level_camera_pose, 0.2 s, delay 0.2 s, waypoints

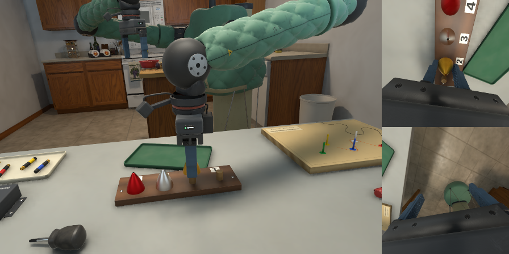R -213 41 935, 0 100 0, -71 0 70, 110. L -9 247 434, 0 100 0, 0 0 100, 36. Camera 1102, -2 35 94, 100 5 0
R447510484500600500429500570110 L498562359500600500500500600036

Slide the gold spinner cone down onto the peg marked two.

L498567358500600500500500600035
